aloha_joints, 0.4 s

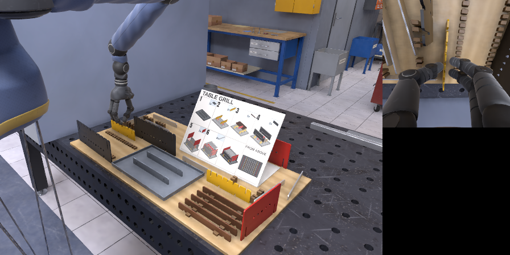R joints 92 9 -129 87 -52 8 8, 745 27 101, -8 2 -100, -94 34 8, 12, tips 0 -18 177, 15 16 178, -15 16 178. Torso joints 894. Base. Camera -388 -810 725, 83 34 -44, 38 -92 2
[1.607, 0.156, -2.243, 1.512, -0.900, 0.147, 0.144, 0.08, 0.000, -0.018, 0.177, 0.015, 0.016, 0.178, -0.015, 0.016, 0.178, 0.894, 0.000, 0.000, 0.000]

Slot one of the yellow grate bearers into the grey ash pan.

[1.584, 0.151, -2.249, 1.489, -0.891, 0.139, 0.132, 0.08, 0.000, -0.018, 0.176, 0.015, 0.017, 0.178, -0.015, 0.017, 0.178, 0.894, 0.000, 0.000, 0.000]
